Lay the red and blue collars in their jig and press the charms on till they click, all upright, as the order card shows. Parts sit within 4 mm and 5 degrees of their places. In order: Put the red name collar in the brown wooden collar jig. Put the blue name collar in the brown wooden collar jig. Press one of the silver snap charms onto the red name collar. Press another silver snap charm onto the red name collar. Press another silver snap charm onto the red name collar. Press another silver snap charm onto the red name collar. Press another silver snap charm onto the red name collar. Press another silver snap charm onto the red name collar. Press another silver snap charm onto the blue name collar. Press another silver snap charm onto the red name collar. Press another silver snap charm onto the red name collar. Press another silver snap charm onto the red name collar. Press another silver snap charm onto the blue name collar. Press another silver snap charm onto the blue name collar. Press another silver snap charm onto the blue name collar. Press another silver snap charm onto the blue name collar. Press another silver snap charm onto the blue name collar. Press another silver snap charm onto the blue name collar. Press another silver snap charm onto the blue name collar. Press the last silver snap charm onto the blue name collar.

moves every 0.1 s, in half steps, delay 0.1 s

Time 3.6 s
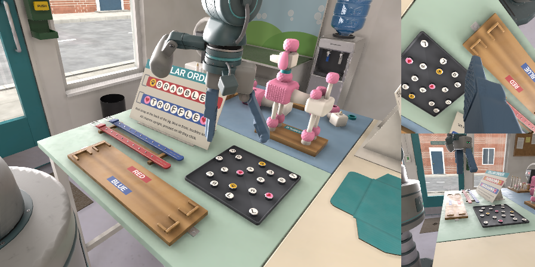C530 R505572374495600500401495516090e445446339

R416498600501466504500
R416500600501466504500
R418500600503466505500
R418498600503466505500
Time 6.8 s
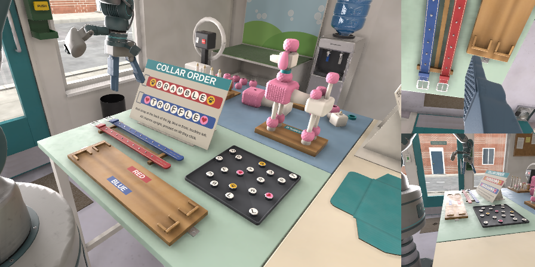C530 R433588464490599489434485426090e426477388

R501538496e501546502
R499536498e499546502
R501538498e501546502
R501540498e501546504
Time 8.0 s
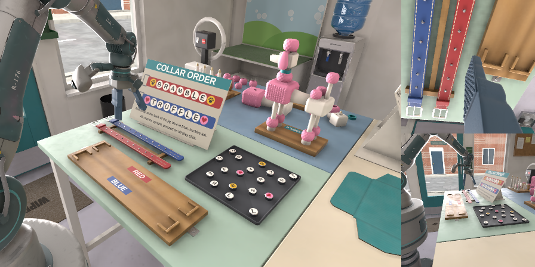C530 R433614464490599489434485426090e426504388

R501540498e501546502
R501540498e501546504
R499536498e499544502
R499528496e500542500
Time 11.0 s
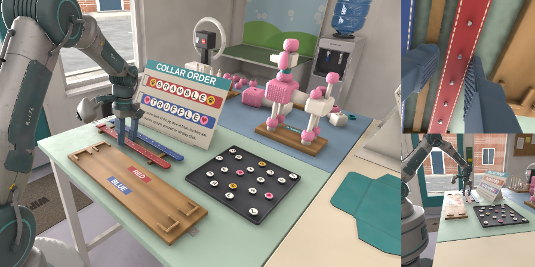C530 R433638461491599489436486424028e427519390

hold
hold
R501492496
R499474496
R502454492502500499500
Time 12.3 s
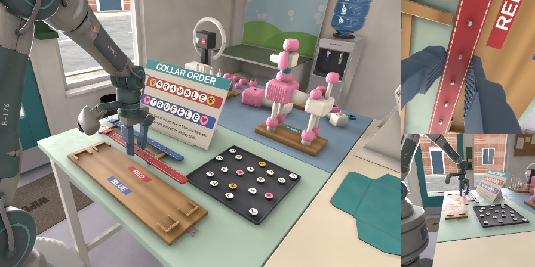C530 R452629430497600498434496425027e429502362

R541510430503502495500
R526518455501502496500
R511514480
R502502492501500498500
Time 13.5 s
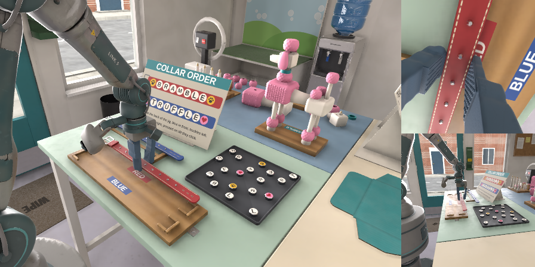C530 R458632419500600500434500425027e430500357

R481512485508498494500
R480516482508498494500
R486514484505500497500
R490508489
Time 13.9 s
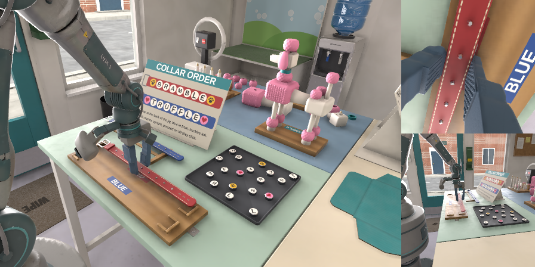C530 R455634416504600504434505425027e428499355

R494502492499500502500
R496498493490500508500
R498498493481500516500
R499500496478500519500
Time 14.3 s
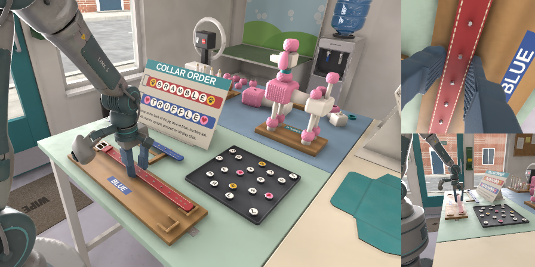C530 R454635415500600500434500425027e430500358

R499500498481500516500
R499498498489500510500
hold
hold
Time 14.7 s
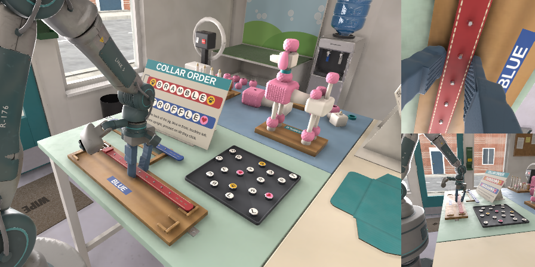C530 R454635415490599488435484426027e433503362

R501498498502500501510
R501498498500500500506
hold
hold
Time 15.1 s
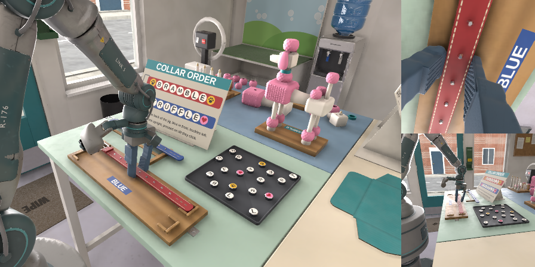C530 R453635415490599489435485426032e433502362

R500498500
R499482498500500500503
R498464501
R493454525
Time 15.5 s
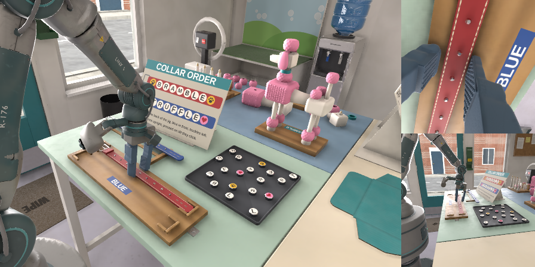C530 R454633415490599489434485426034e432501360

R488458555
R483474587500498500500
R480490606
R480498615
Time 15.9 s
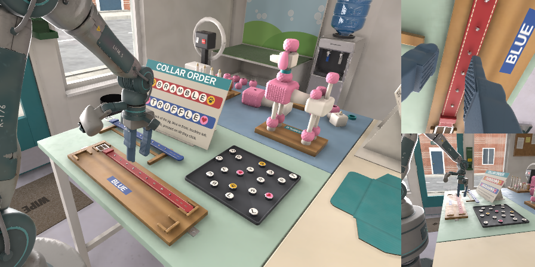C530 R451626429490599488435485425036e431505368

R480498617
R478498614504498501500
R479498612
R480498606
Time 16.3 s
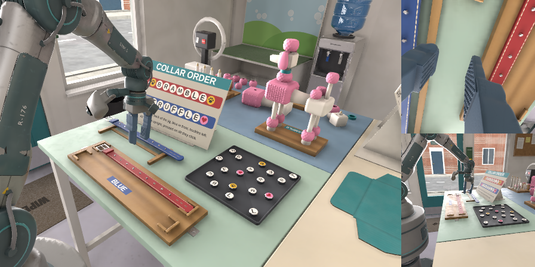C530 R447626454490599488436485425036e431515384

R483500597502500499500
R488508567
R494514538
R498508514
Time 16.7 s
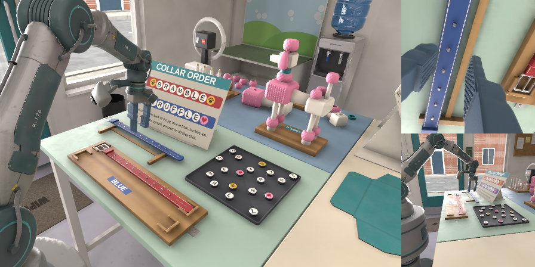C530 R444628472491599488436485425036e431524395

R499502504
hold
hold
R501516496
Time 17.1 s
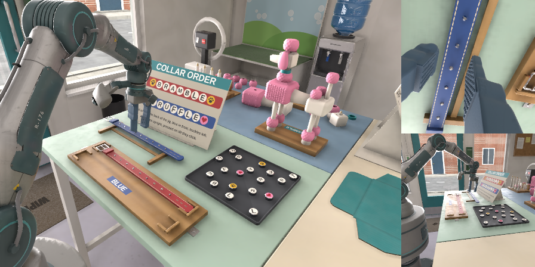C530 R443629473491599489436486425036e431525395

R501532498
R501536498
R501526498
R501516496
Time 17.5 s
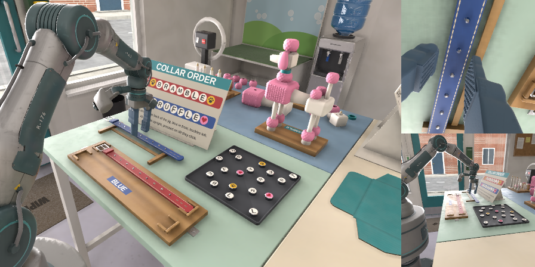C530 R443635473491599489436486425036e431527397

R501506496
R501500498
hold
R501498498500498500481
hold
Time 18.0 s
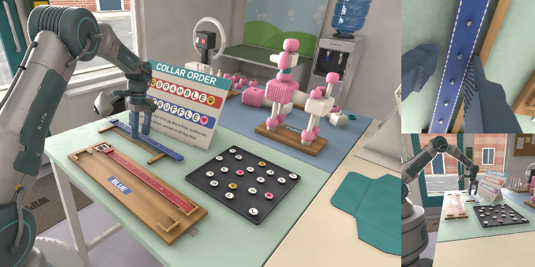C530 R443637473491599489436486425036e432528398

hold
hold
hold
hold
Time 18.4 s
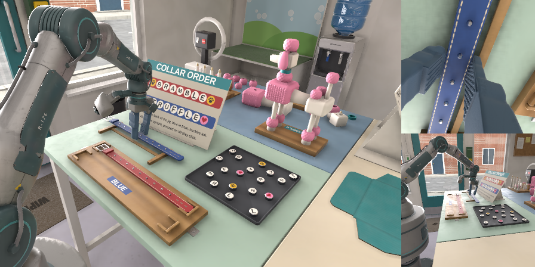C530 R444637473491599489436486424027e432528398

R499492498
R499476498
R500458492
R502454461502500499500
R502462428505502497500
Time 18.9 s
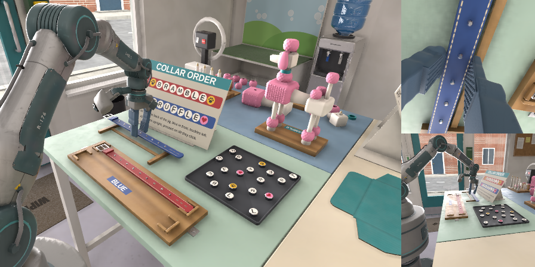C530 R443632472491599489436486424027e431523394

R504476406
R504488398503500497500
R505498396503500497500
R503498393503502497500
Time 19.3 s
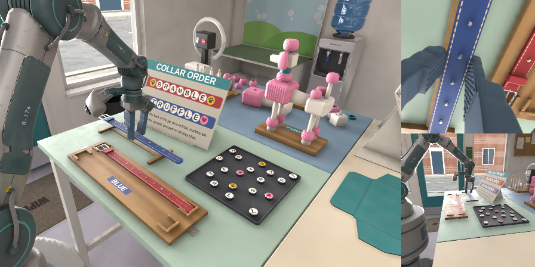C530 R444629453493600493436491424027e429510377

R503498393503502497500
R503496393501500496500
R503496393501500496500
R505496394503502497500
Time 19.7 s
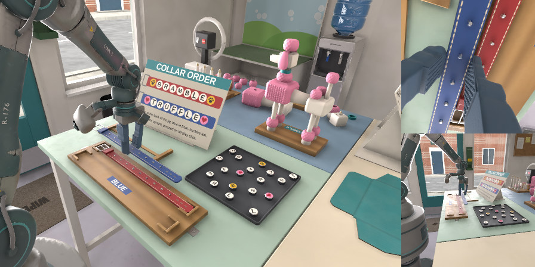C530 R445629431496600496435494424027e427501361

R503498393503502497500
R504500400503500497500
R503510426501500496500
R501516457
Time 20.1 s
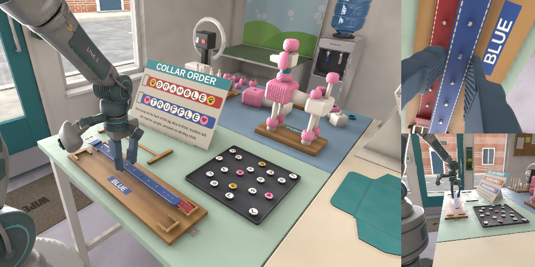C530 R446629410498600500434499425027e424496347

R501514482
hold
hold
hold
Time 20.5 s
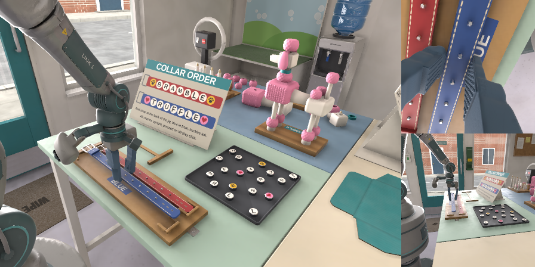C530 R446632406499600499434498425027e424496347

R492502490505500495500
R484508481511500490500
R483512479510500492500
R486514484505500495500
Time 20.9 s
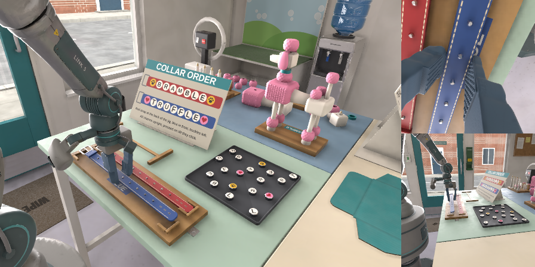C530 R443633403504600504434506425027e422495343

R490510489
R492504492498500499500
R496500493489500510500
R499500496481500518500
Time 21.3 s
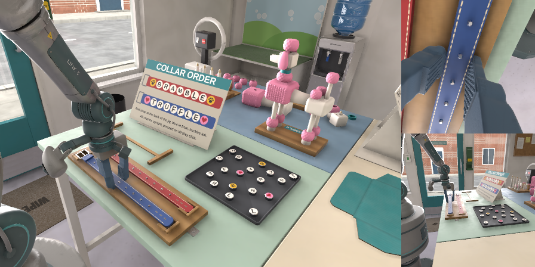C530 R442635402502600502434503425027e422496345

R499500496478500519500
R499498498483500516500
R499496498491500510500
hold
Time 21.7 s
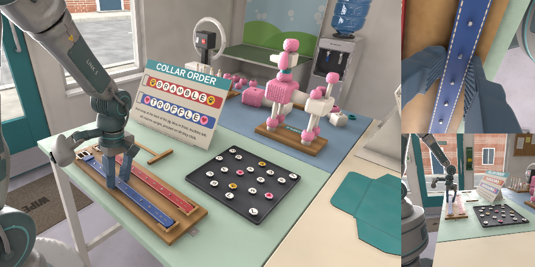C530 R442635402490599489435485426027e426498352

R501498498
R501498498501500498500
hold
hold
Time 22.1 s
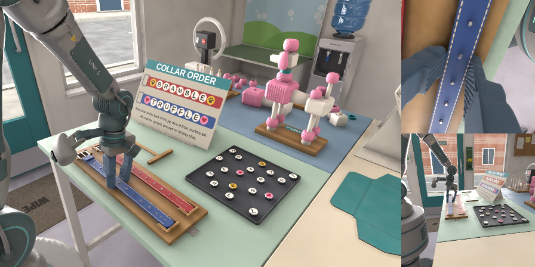C530 R442635402491599489435486426027e426498352

R501498498500500500510
R501498498500500500506
hold
hold
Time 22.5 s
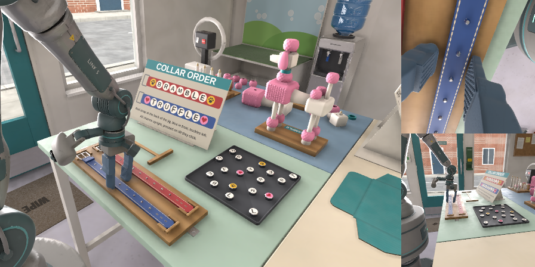C530 R442635402491599489435486426033e426498352

R499496498500500500495
R497478497500498500500
R504458499500496500500
R539456508500488500500
